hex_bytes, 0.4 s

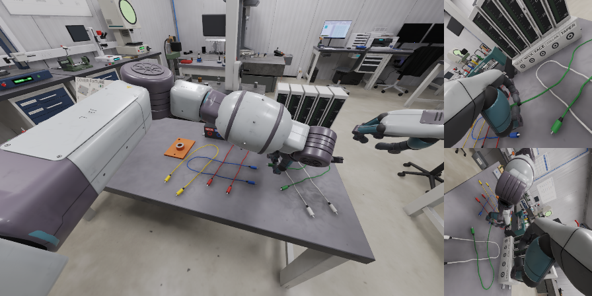R 430 271 337, 12 85 51, -85 -18 50, 9, tips 24 37 133, 26 79 135, 8 54 93. L 208 456 413, -18 98 5, 5 6 -100, 0, tips 22 -45 132, 31 -71 135, 8 -56 77. Base. Camera 534, 0 65 76, 100 0 0

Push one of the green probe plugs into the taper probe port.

800800800800800800EBE8008008008008008008008008004DC9D7648A42809E1AFFA82177E7B782386B7B38007FF813800800800
